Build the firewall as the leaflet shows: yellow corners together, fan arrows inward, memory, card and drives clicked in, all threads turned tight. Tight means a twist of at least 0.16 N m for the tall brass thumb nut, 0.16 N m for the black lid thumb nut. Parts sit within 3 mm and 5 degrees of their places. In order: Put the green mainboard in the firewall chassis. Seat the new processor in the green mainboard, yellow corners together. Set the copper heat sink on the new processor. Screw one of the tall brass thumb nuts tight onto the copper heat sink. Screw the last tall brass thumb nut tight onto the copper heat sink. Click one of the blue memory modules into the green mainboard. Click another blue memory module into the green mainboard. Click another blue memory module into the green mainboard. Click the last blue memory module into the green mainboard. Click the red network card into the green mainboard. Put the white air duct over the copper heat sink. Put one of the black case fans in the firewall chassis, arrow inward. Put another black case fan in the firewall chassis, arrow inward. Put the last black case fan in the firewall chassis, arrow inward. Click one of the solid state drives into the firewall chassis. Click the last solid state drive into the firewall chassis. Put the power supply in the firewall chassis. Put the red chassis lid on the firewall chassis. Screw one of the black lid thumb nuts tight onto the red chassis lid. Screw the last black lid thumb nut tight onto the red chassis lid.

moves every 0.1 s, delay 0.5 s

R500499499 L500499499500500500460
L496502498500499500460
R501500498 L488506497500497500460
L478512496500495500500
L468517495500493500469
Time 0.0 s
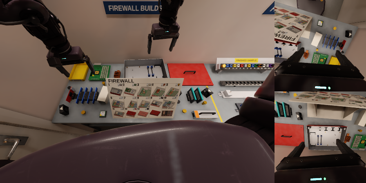C561 R531586357500600500401500483110e578502298 L432590322500600500401500483110e394505259

L464519495500492500500
L463519495500492500500e487512491
R500499499 L466518495500493500500e490510492
L471515496501493501500e491510494
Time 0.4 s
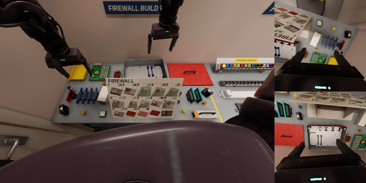C561 R531586357500600500401500483110e578503298 L427593321500600500402500479083e391507257

L478511496501495501500
L486507496500497501500
L493504498
L498501499500499500500
